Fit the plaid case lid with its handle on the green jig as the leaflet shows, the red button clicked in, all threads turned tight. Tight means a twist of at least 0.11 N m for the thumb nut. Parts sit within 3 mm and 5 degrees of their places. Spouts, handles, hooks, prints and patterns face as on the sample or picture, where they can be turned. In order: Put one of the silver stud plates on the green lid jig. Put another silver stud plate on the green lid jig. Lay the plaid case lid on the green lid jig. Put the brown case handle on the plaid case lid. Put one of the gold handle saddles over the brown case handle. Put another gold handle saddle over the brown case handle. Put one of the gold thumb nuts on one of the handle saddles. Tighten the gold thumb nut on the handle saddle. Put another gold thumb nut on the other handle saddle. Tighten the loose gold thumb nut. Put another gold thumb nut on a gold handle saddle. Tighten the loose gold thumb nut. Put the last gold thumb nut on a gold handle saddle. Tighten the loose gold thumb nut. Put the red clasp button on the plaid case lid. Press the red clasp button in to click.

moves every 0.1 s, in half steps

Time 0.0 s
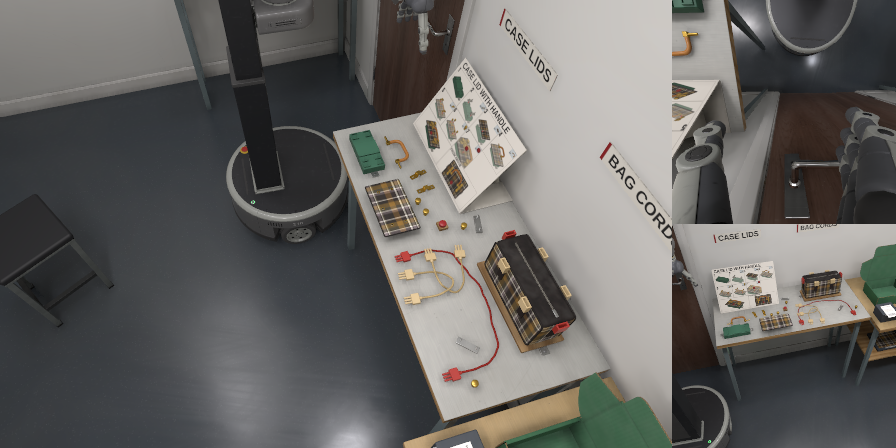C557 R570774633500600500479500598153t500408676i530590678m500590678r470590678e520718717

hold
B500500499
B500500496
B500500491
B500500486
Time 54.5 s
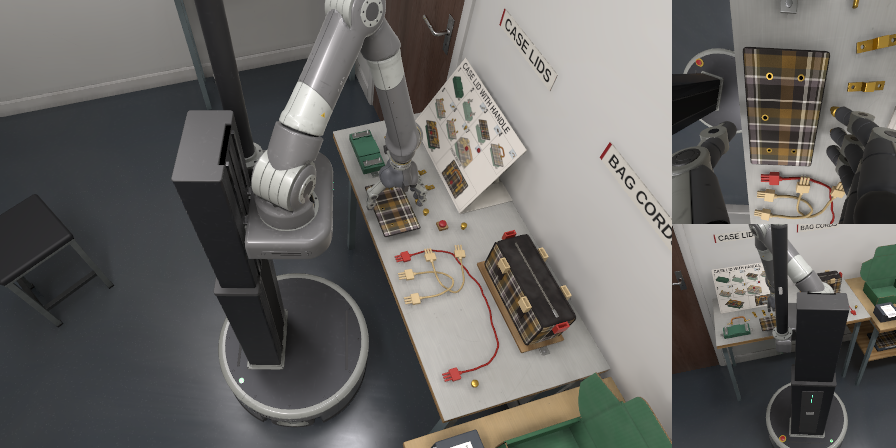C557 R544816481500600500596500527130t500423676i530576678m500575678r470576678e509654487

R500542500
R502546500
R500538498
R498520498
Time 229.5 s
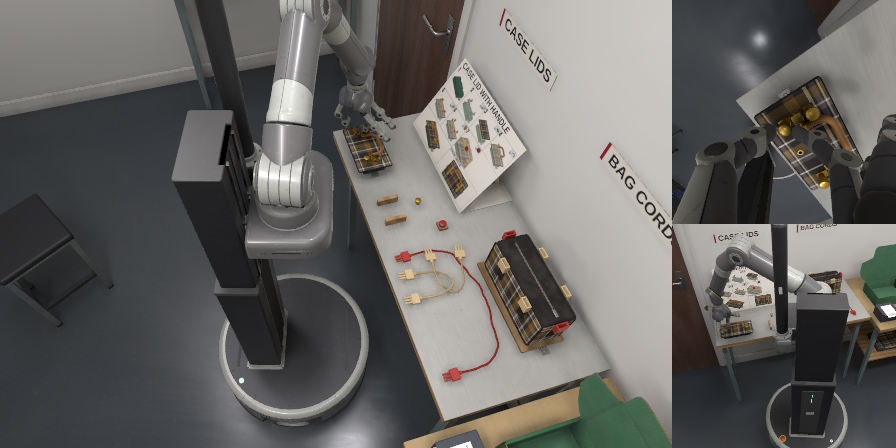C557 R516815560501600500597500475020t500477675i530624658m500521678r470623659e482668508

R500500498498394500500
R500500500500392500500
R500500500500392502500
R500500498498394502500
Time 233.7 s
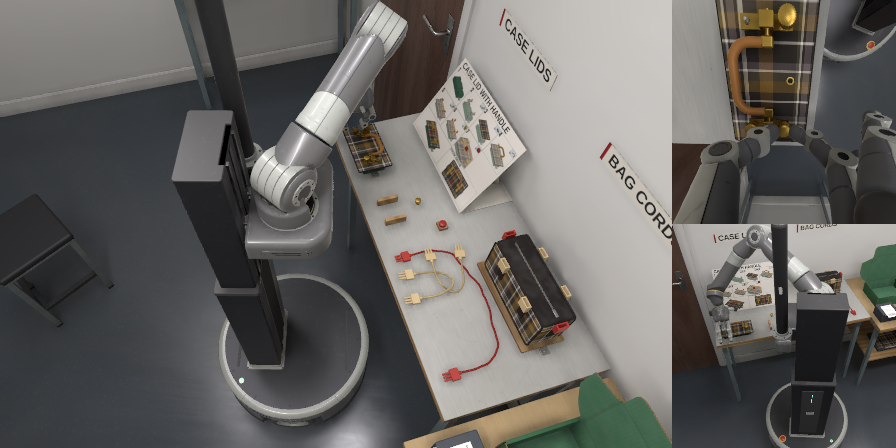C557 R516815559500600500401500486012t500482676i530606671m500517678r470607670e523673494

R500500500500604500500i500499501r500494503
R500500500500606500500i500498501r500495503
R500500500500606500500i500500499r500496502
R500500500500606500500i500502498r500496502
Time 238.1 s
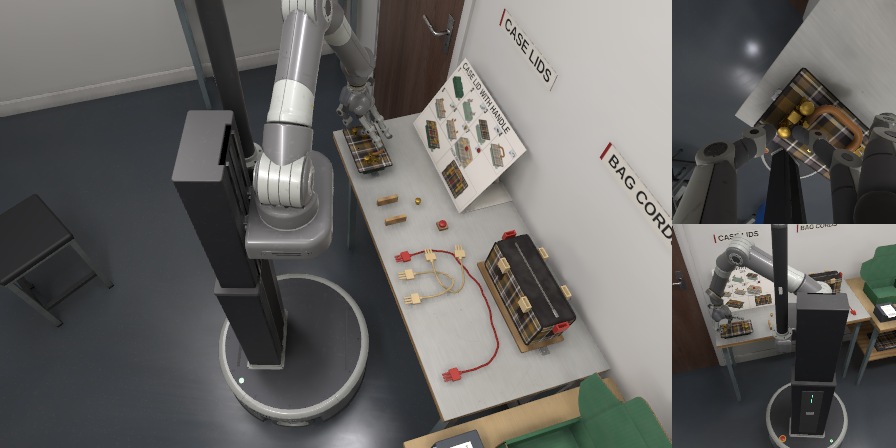C557 R516816560500600500579500439022t500477676i530619662m500522678r470624657e483669509

hold
Rt500502500m500498500
Rt500505500m500495500
hold
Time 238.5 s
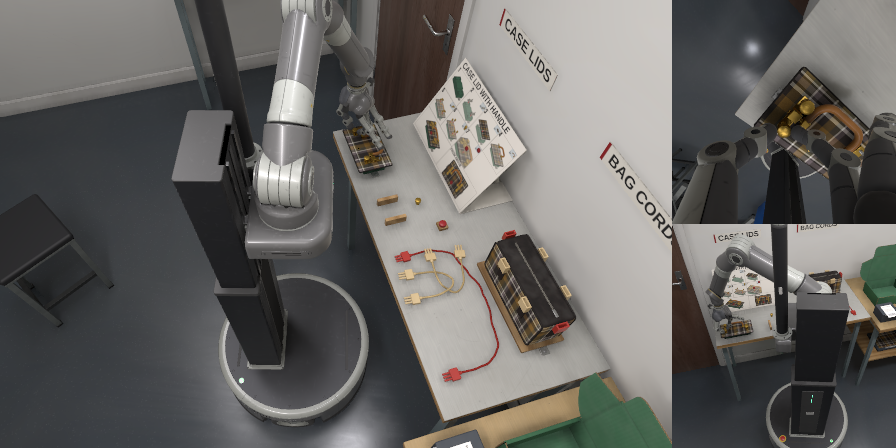C557 R516816559500600500580500440017t500479676i530619662m500519678r470624657e483669509

Rt500505500m500495500
Rt500501500m500497499
Rt500507497i500503497m500488495r500497502
Rt500512495i500499501m500480491r500493506
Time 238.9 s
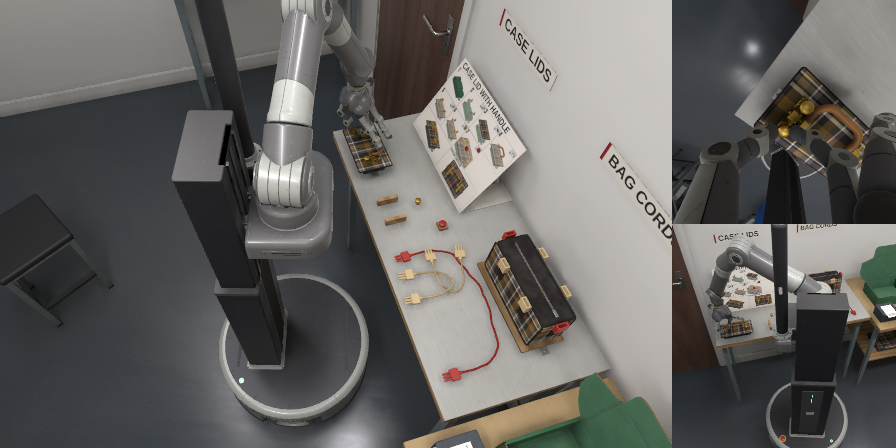C557 R516816559500600500580500439014t500481676i530618663m500517678r470622659e483669509

Rt500514494i500496503m500477490r500493506
Rt500515494i500494504m500477490r500492506
Ri500494504r500492506
R500498500500504500500i500492505r500492506
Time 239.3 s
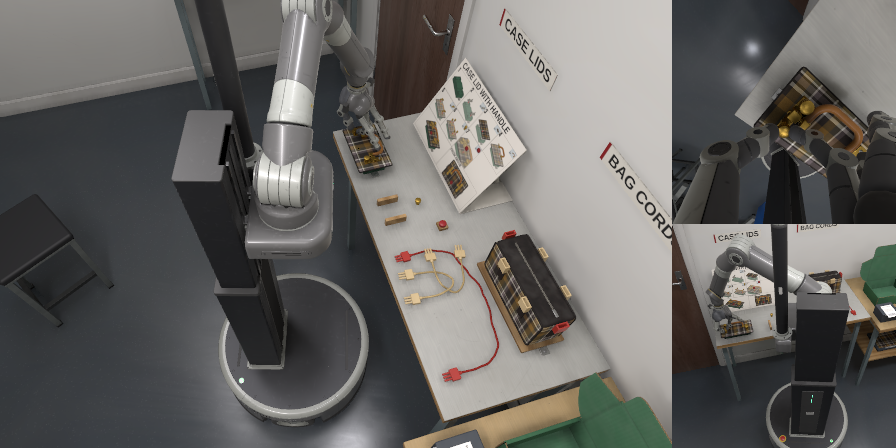C557 R516816559500600500579500439012t500481675i530611668m500517678r470613666e483669509

R500498500500530500500i500492505r500492505
R500498500500562500500i500492505r500492505
R498498500500580500500i500493504r500493504
R500498500500584500500i500495503r500493504
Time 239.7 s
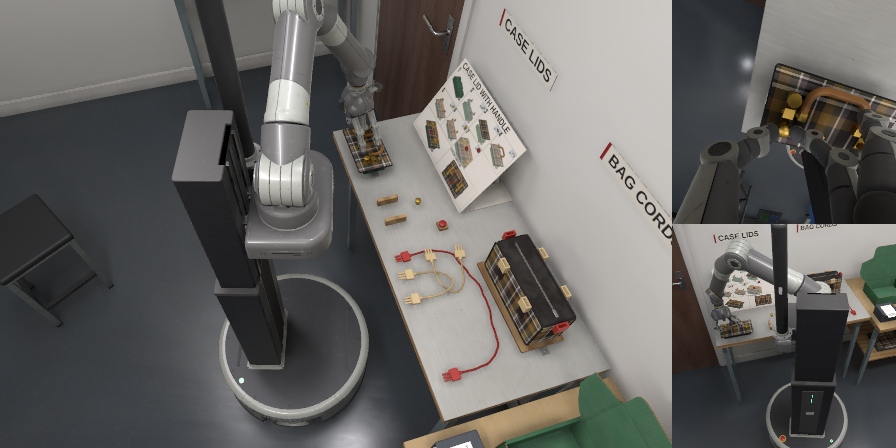C557 R516816559500600500549500413012t500481675i530603673m500517678r470605672e478670510

R500498500500582500500
R500500500500582500500i500497501r500496502
R500500500500582500500
R500498500500580500500r500497501
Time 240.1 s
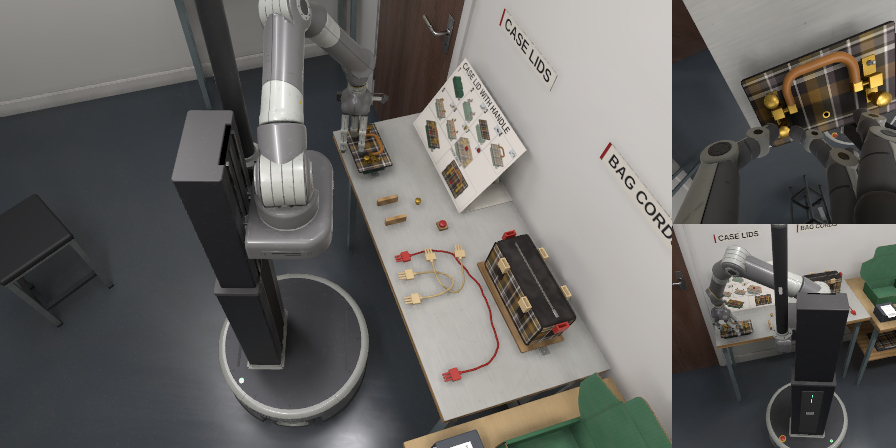C557 R516816559500600500479500402012t500482675i530598675m500517678r470599675e470673513

R500498500500554498500i500497501
R500498500500520498500r500497501
hold
hold
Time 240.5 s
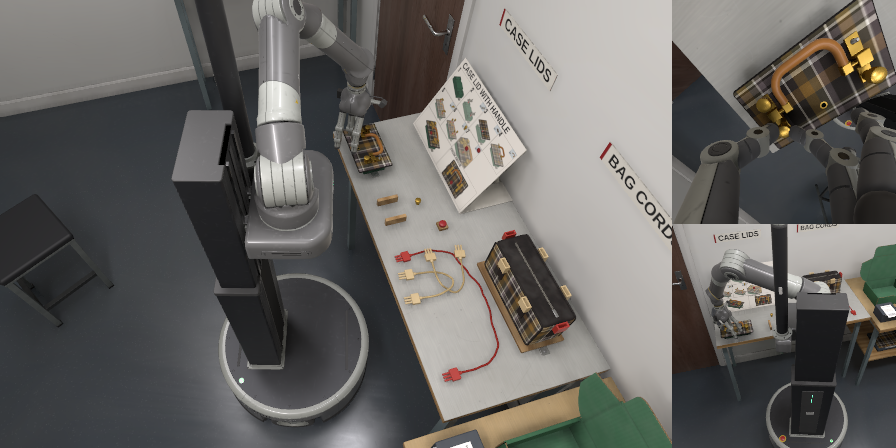C557 R516816559500600500463500407012t500482675i530596676m500517678r470595676e466675513

Rt500509497m500486495
Rt500501499m500497499
Rt500499500i500501500m500501500r500501500
Rt500497500m500502500
hold
Ri500499500
Rm500501499
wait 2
Rt500499500i500511494r500510494
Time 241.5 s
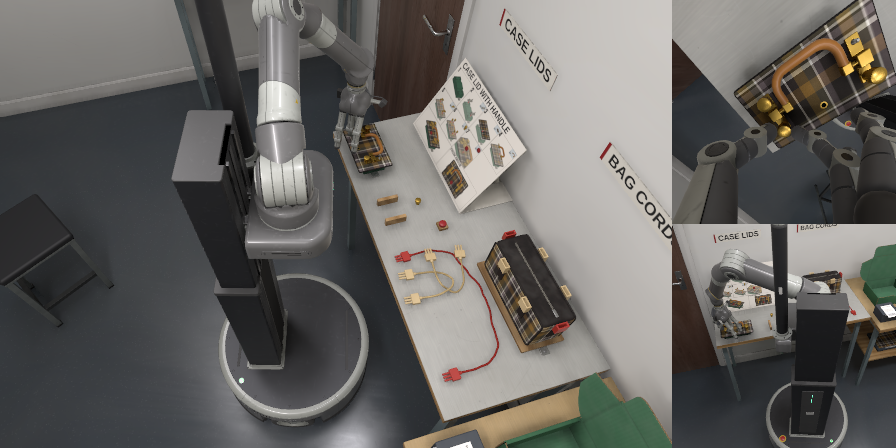C557 R516816560500600500463500407019t500478676i530595676m500520677r470597676e466675513

R500500498500486500500i500517491m500500501r500516490
R500500498500454500500i500517490r500520487
R500500500500428500500t500499500i500515490r500515490
R500500500500418500500i500513490r500511492
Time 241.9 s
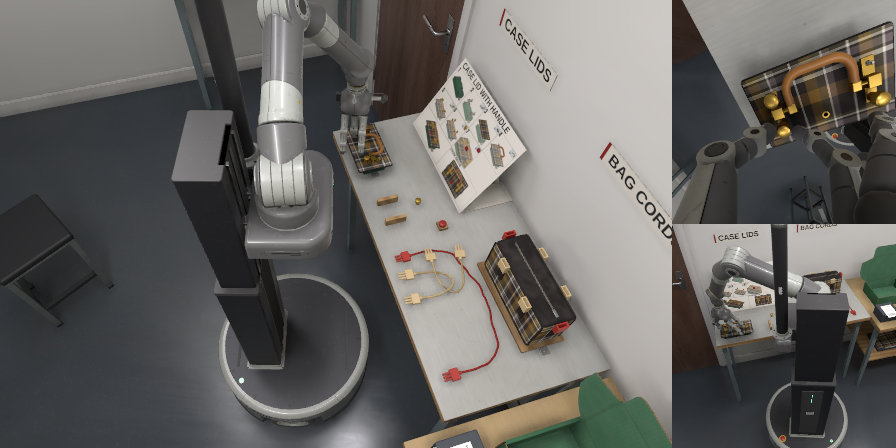C557 R516816559501600500494500400020t500477676i530614665m500521678r470616663e470673512

R500500500500416500500r500508494
R500498500500416500500i500506495
R500498500500418502500
R500500498500418502500
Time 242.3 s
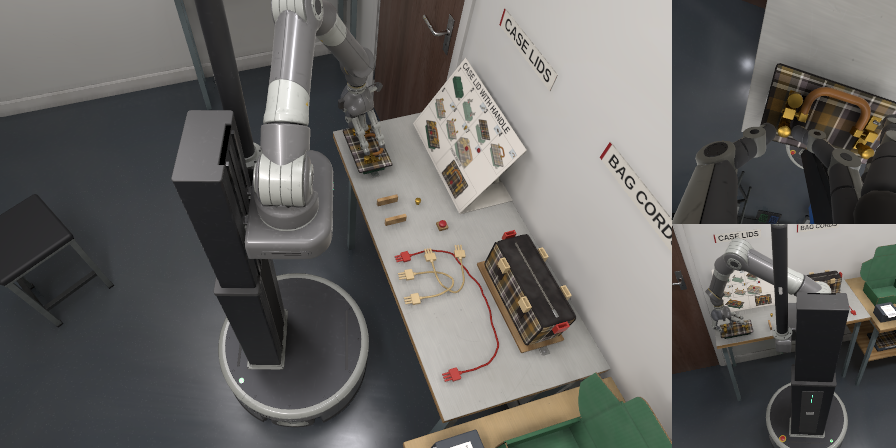C557 R516816560501600500549500413021t500477676i530624658m500521678r470624657e479670510

R500500500500430500500
R500498500500464500500
hold
R500500498
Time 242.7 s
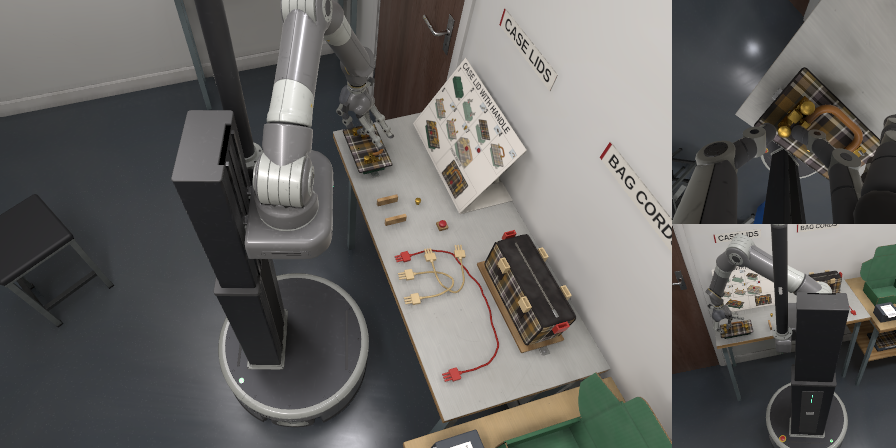C557 R516816560500600500580500440021t500477676i530625657m500521678r470624657e483668509

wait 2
R500500500t500502500m500497500
Rt500505500m500494500
hold
Rt500505500m500499499
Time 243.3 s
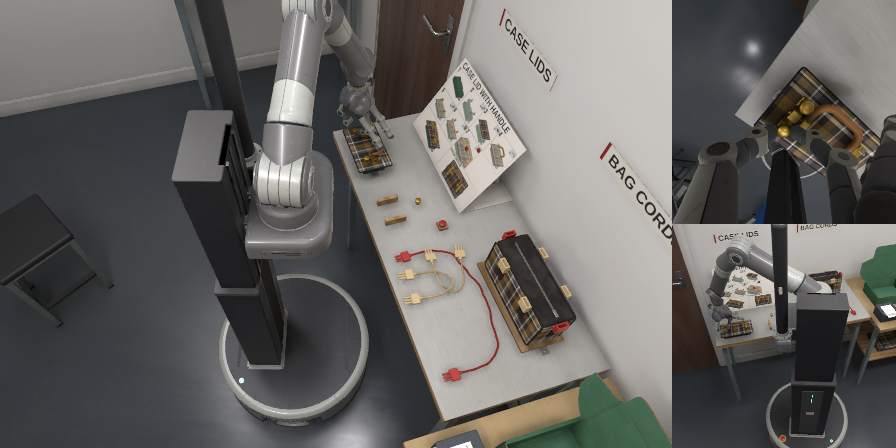C557 R516816559500600500579500439015t500480676i530625657m500518679r470624657e483669509

Rt500503499i500499501m500492497
Rt500509496i500494505m500483493r500496503
Rt500514494i500493506m500475489r500492506
Ri500493506m500475489r500493506
R500500500500502500500t500514494i500492506r500492506
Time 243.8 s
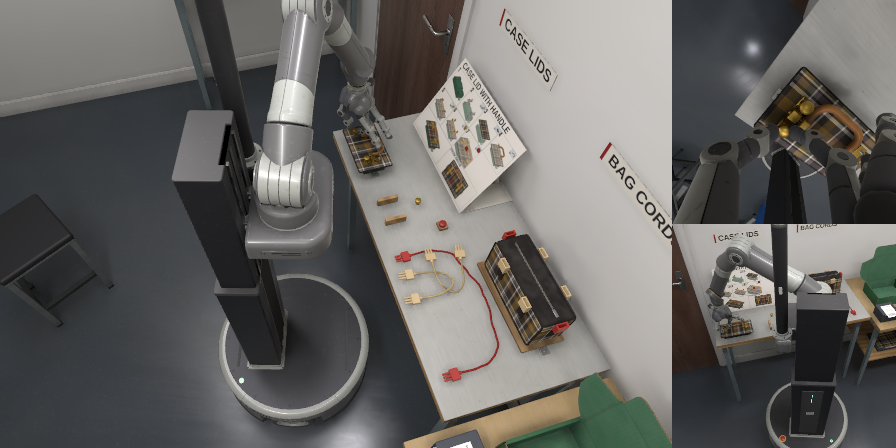C557 R516816559500600500579500439012t500481676i530619662m500516678r470618663e483669509

R500500500500518500500i500492506r500492506
R500500500500538500500i500492506r500492506
R498500500500550500500i500492505r500492505
R500500500500550500500
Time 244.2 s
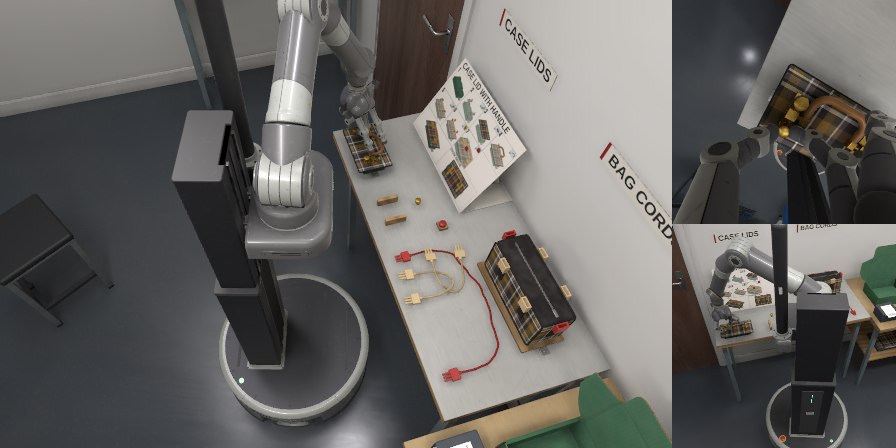C557 R516816559500600500562500421012t500481675i530609669m500516678r470609670e480669510

R500500500500534500500i500496503
Ri500494503r500495503
Ri500496502r500494503
Ri500502499
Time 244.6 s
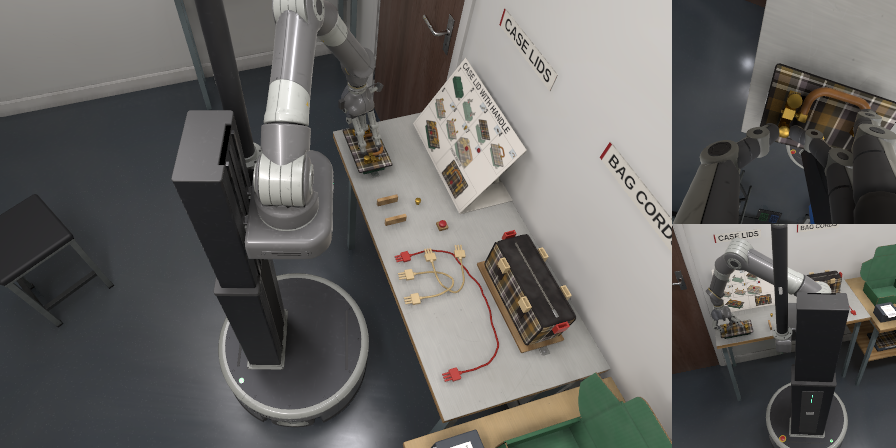C557 R516816559500600500549500413012t500481675i530600675m500516678r470602673e478670510

R500500500500502500500
R500500500500518500500r500496501
R500500500500538500500
R498500500500532500500r500497501
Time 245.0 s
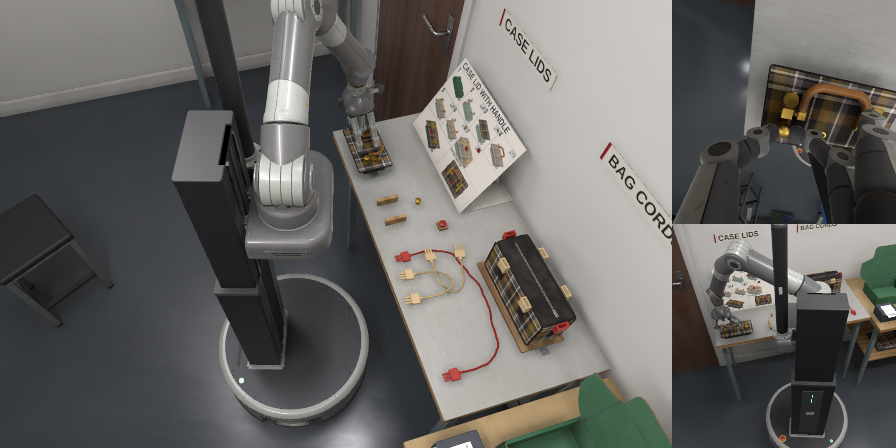C557 R516816559500600500537500407012t500481675i530606672m500516678r470596675e476671511

R500500500500514500500
hold
hold
R500500500500522498500
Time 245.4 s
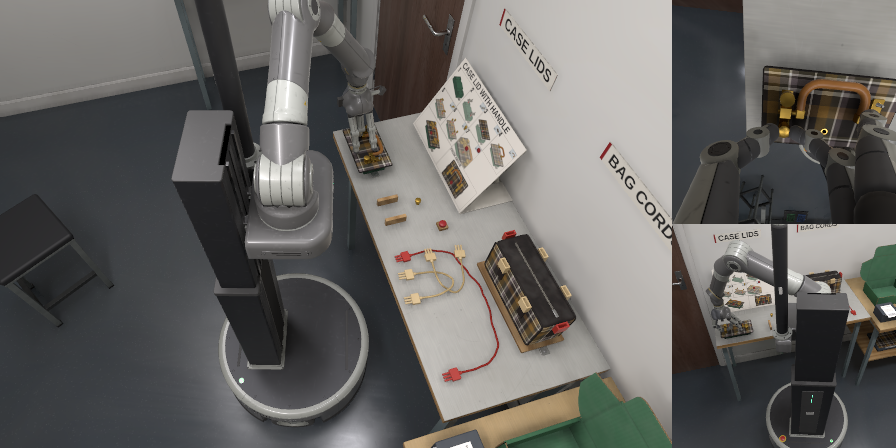C557 R516816559500600500531500405012t500481675i530606672m500516678r470595676e476671511

R500500500500540500500
R500500500500530500500
hold
hold
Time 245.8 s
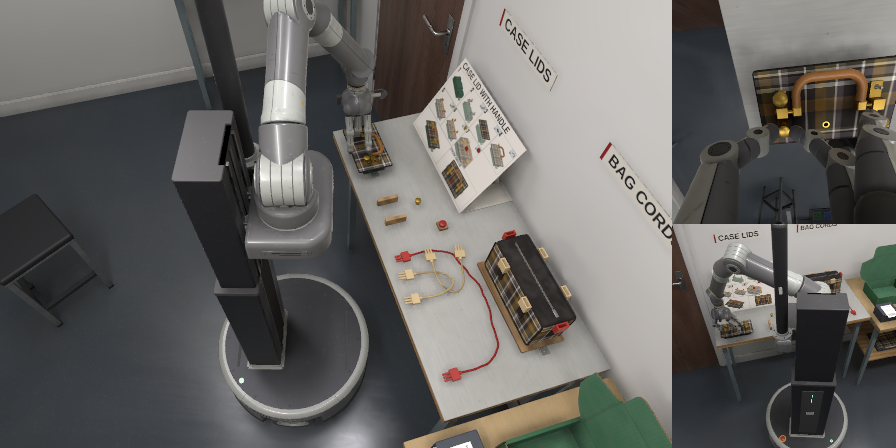C557 R516816559500600500512500401012t500481675i530606672m500516678r470595676e473672512

R500500500500522500500
R500500500500542500500
R500500500500530500500
R500500500500510500500
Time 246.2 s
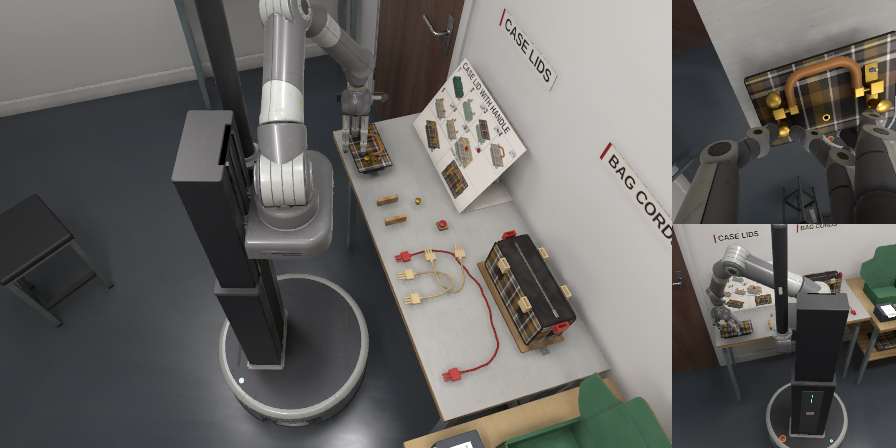C557 R516816559500600500492500400012t500481675i530606672m500516678r470595676e470673512

hold
R498500500
R498500500500504500500
R498500500500524500500
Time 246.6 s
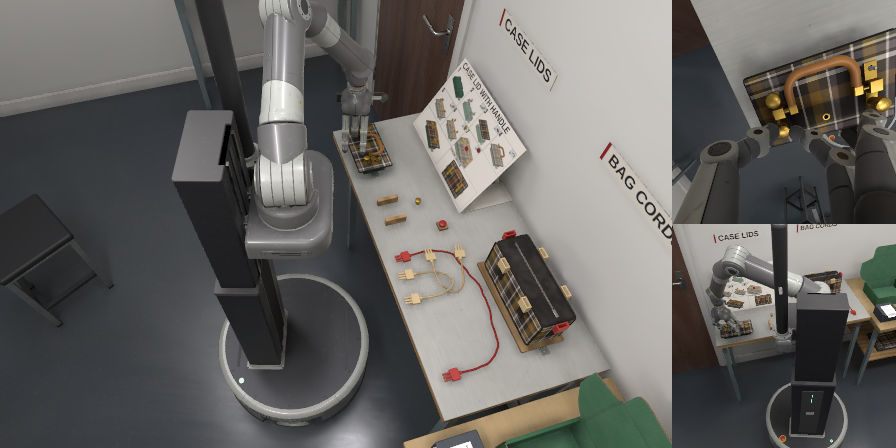C557 R516816559500600500491500400012t500482675i530606672m500517678r470595676e470673512

R498500500500540500500
R498500500500528500500
R498500500498510500500
hold
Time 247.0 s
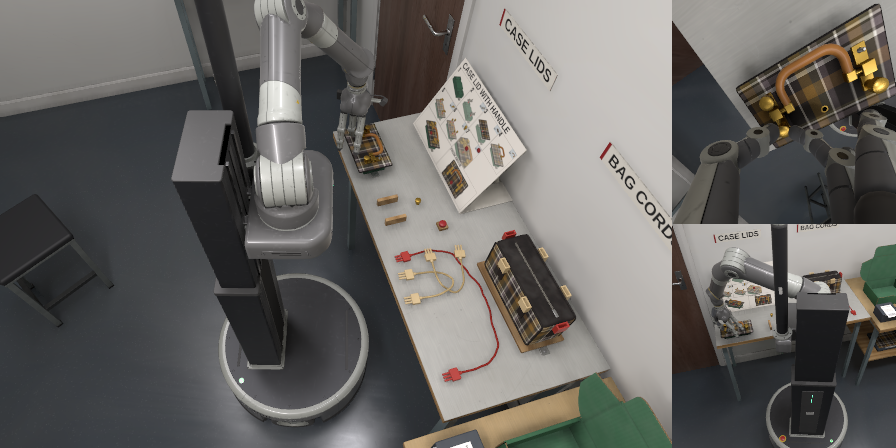C557 R516816559500600500472500404011t500482675i530606672m500516678r470595676e467674513

hold
Rt500510496m500482493
Rt500504499i500501500m500494498
Rt500499500m500501500
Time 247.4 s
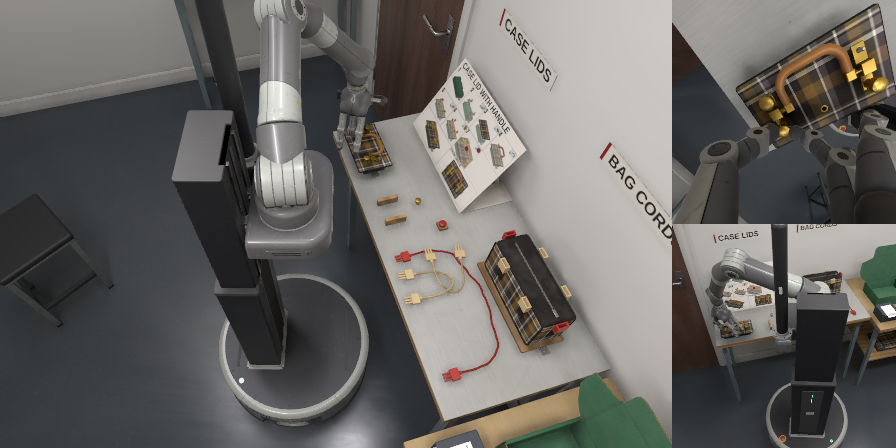C557 R516816559500600500472500404013t500481675i530606672m500517678r470595676e467674513

Rt500498500m500502500
R500502500t500497500i500500501m500503500
hold
hold
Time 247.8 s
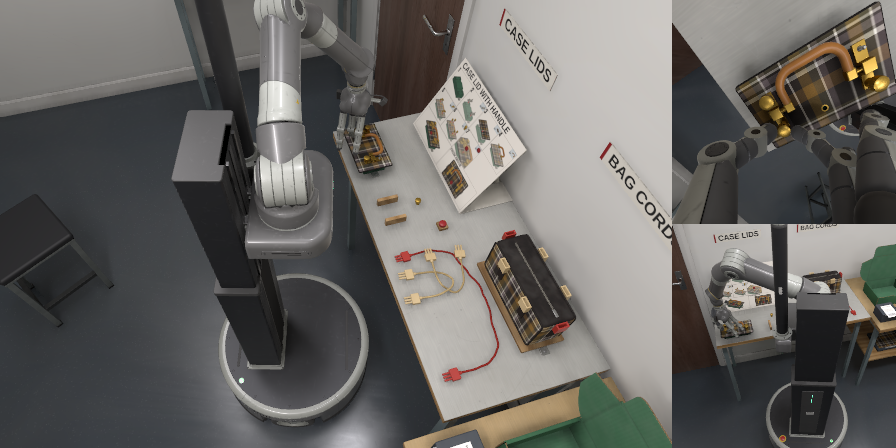C557 R515816560500600499472500404019t500478676i530606672m500520678r470595676e467674513

Ri500502499m500501500r500504498
R502496500i500508494r500515492
R500482500t500499500i500511492r500517491
R500470500r500516490
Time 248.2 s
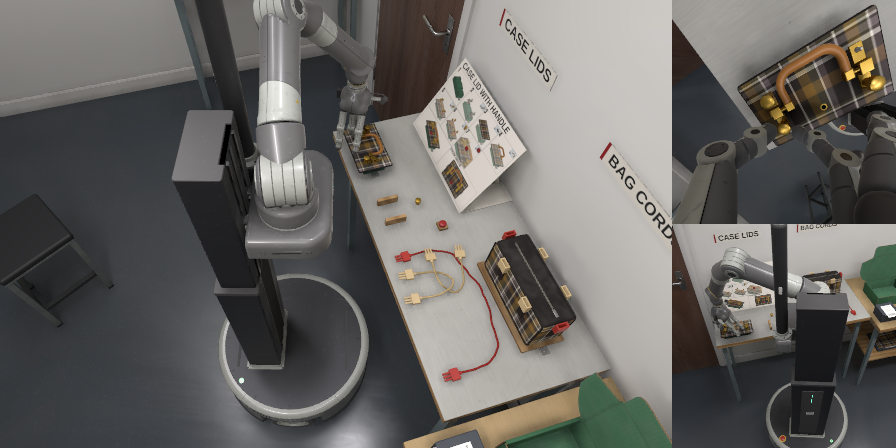C557 R516814560500600500472500404020t500478676i530614666m500521679r470610668e467673513

R500466498i500511491r500514490
R500470498i500509492r500512491
R500482500r500509493
hold
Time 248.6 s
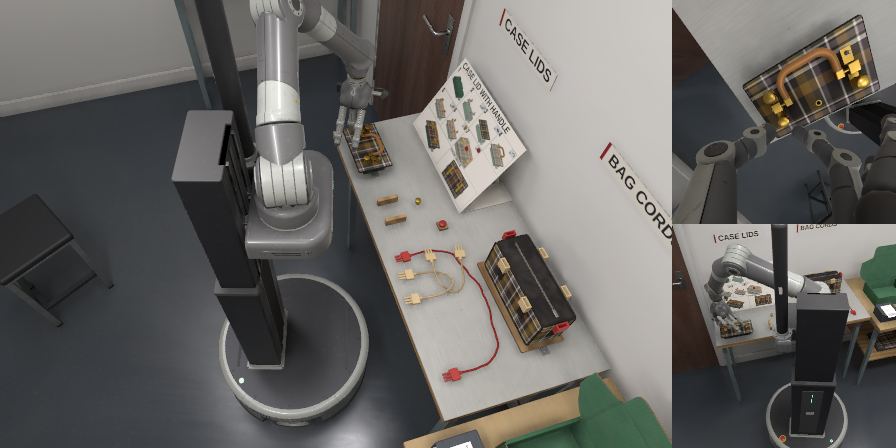C557 R516809559500600500472500404020t500477676i530623658m500521679r470623658e466670510

hold
R512500486500482500500t500496500i500501499m500504499
R523498470500462500500
R533498453502446500500m500503500
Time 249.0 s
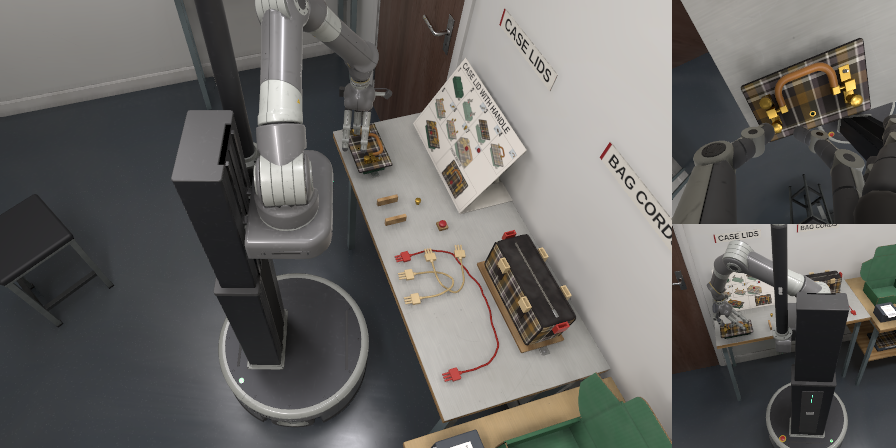C557 R519809555500600500491500400026t500474676i530624657m500524678r470624657e469667509

R539498445500436500500
R541496443500432502500
R541498443500430502500
R541498441500430500500
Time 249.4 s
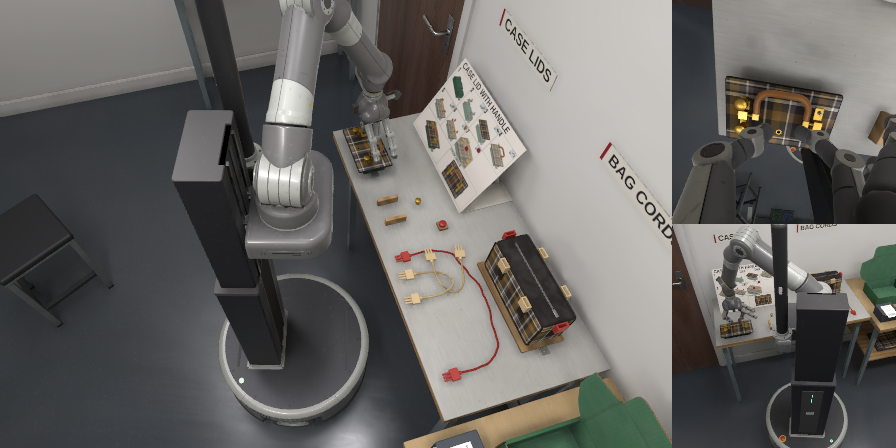C557 R528808542500600500543500410028t500474676i530624657m500525678r470624657e484660503

R541498443500432500500
R541498443498432500500
R541502443498430500500
R541502443500430500500
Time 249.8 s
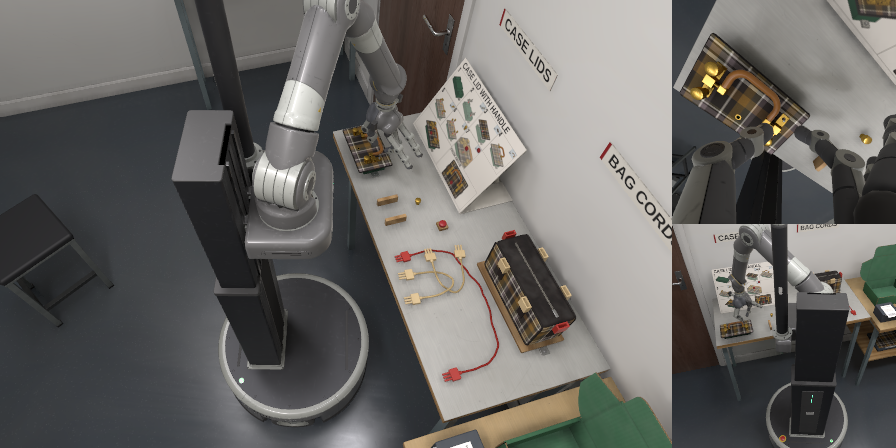C557 R537808530500600500584500445028t500473676i530624657m500525678r470624657e497656495

R541502443500432500500
R541502443500432500500
R541504443500432502500
R543506443500432502500
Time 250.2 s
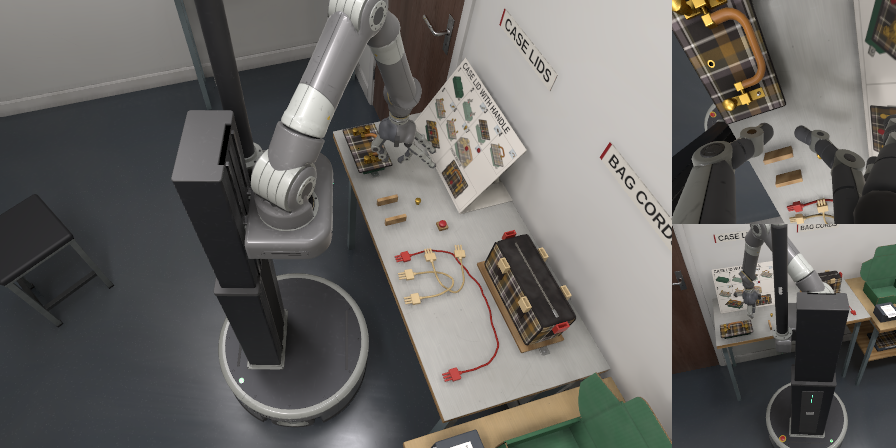C557 R547809517500600501600500496028t500473676i530624657m500525678r470624657e511653485

R543508441498430500500
R541508443500430500500
R539508443500432500500
R541510441500432500500
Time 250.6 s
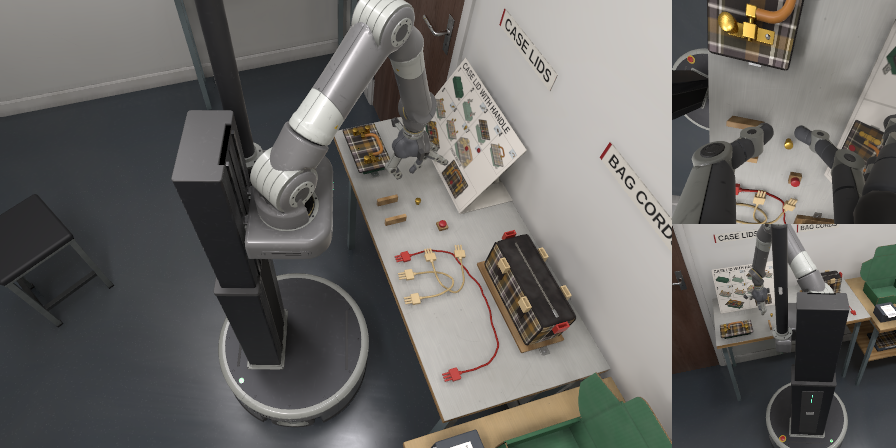C557 R556811505500600500588500548028t500473676i530624657m500525678r470624657e523653475

R541510443500432500500
R541512445500432500500
R537516447500436500500
R527528461500454500500
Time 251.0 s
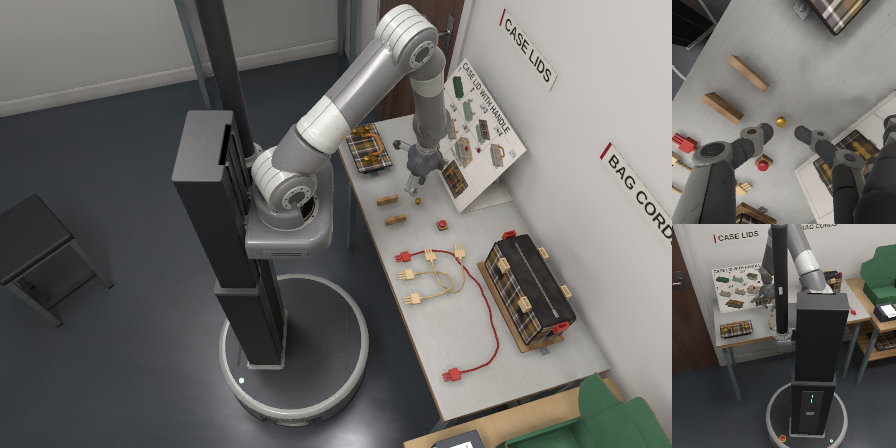C557 R565815493500600500554500584028t500473676i530624657m500525678r470624657e534656463

R516536478500476500500
R506526492498490500500
hold
hold
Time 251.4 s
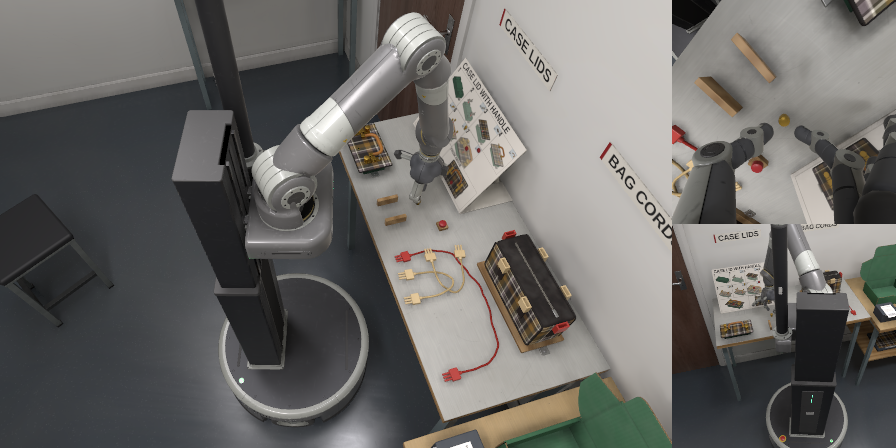C557 R566819491500600500547501588028t500473676i530624657m500525678r470624657e538660462

hold
R500518502
R500536502
R498540500
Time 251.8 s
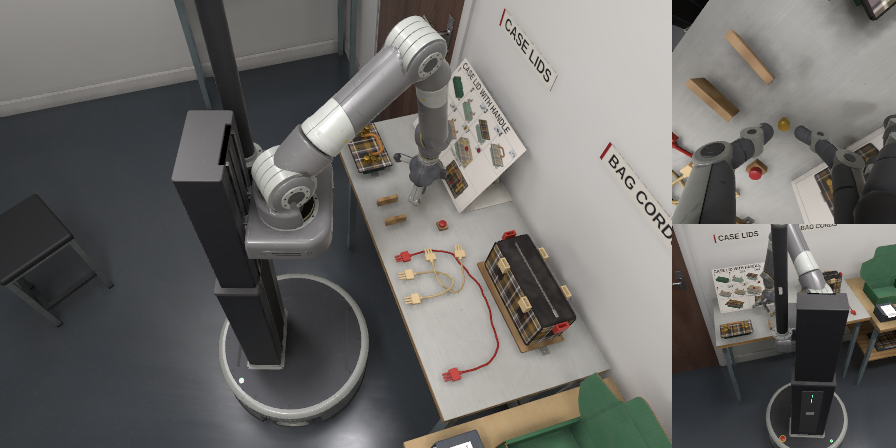C557 R566824491499600499547501588028t500473676i530624657m500525678r470624657e539663464

R500532500502500498500
R500518500
hold
hold
Rt500504500m500496500
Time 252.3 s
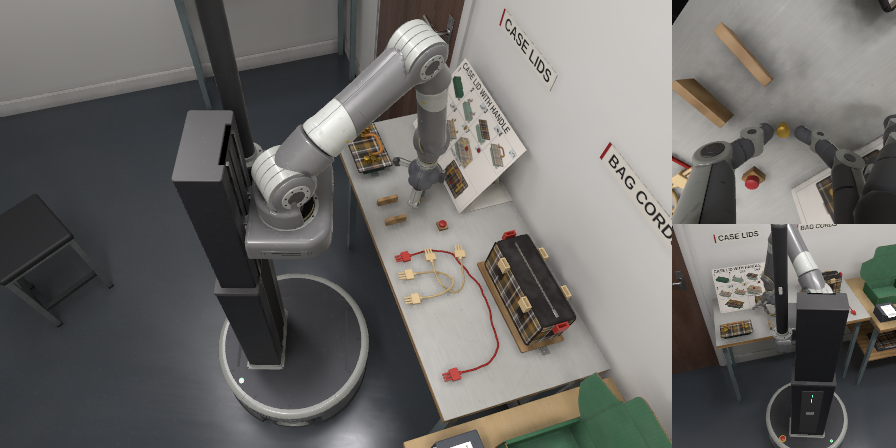C557 R566827491500600500547500588028t500474676i530624657m500524678r470624657e541666466

R500500498m500495500
Rt500504500m500495500
Rt500504500m500495500
Rt500504500m500495500
